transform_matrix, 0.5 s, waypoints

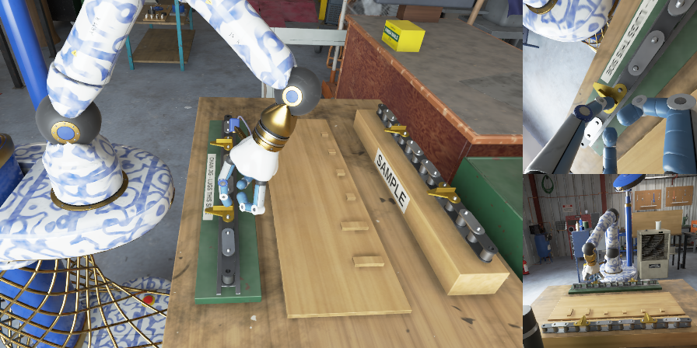R 370 -113 76, -43 0 -90, 90 1 -43, 10, tips 0 -1 147, 17 9 108, -17 10 108. Base. Camera 382 -628 533, 7 79 -60, 100 -5 5
matrix: -0.014 0.905 -0.426 0.370 1.000 0.014 -0.004 -0.113 0.002 -0.426 -0.905 0.076; gripper: 0.010; thumb: 0.000 -0.001 0.147; index: 0.017 0.009 0.108; middle: -0.017 0.010 0.108
base: 0.000 0.000 0.000

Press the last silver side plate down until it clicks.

matrix: -0.014 0.907 -0.422 0.372 1.000 0.013 -0.004 -0.182 0.002 -0.422 -0.907 0.081; thumb: 0.000 0.001 0.147
